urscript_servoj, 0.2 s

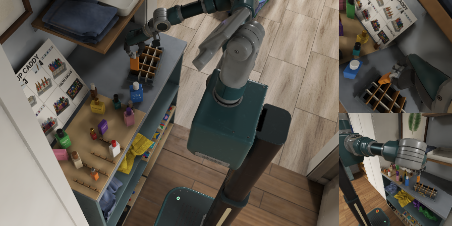R joints 99 83 -125 104 80 -25 3, 494 -364 169, 4 -1 -100, 93 37 3, 7, tips 15 35 124, 23 57 125, 7 56 125, -10 42 56, -22 42 51. Torso joints 867. Base. Camera 42 571 1321, 15 -52 -84, -93 -36 6
servoj([1.7213, 1.4472, -2.1809, 1.8190, 1.3980, -0.4438, 0.0591])
rq_move(237)
set_thumb([0.015, 0.035, 0.124])
set_index([0.023, 0.057, 0.125])
set_middle([0.007, 0.056, 0.125])
set_ring([-0.010, 0.042, 0.056])
set_little([-0.022, 0.042, 0.051])
set_torso([0.867])
set_base([0.000, 0.000, 0.0000])

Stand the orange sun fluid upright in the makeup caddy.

servoj([1.7214, 1.4475, -2.1804, 1.8200, 1.3970, -0.4446, 0.0598])
rq_move(255)
set_thumb([0.015, 0.050, 0.119])
set_index([0.022, 0.049, 0.122])
set_middle([0.006, 0.049, 0.122])
set_ring([-0.010, 0.043, 0.056])
set_little([-0.021, 0.042, 0.052])
set_base([0.000, 0.000, 0.0004])
